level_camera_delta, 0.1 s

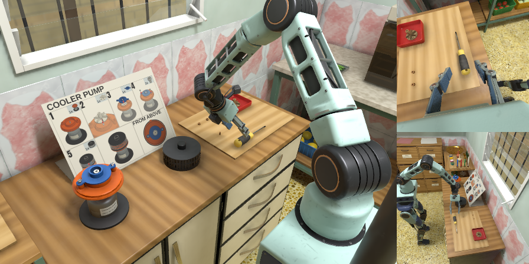R 163 691 984, 47 80 37, 70 -8 -71, 69. Base. Camera 1637, 2 59 81, 100 -3 0

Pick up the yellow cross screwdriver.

R513528507500498500500 B500500500
